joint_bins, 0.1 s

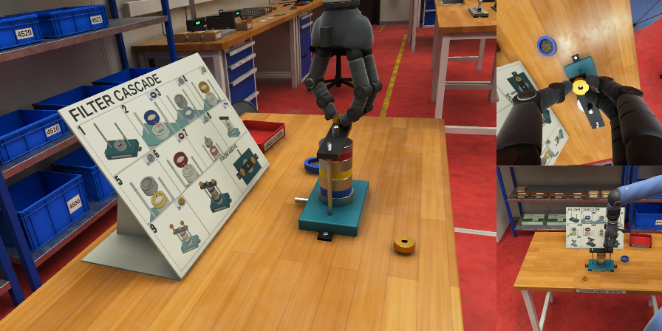R joints 121 28 -123 103 -67 22 38, 772 -138 1012, 0 0 -100, -57 82 0, 21, tips 0 -23 176, 15 20 178, -15 21 178. Torso joints 657. Base. Camera 1040 574 1254, -11 -90 -41, -98 16 -9

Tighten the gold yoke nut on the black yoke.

125 129 133 128 124 126 163 11 128 128 128 128 128 128 128 128 128 128 128 128 128
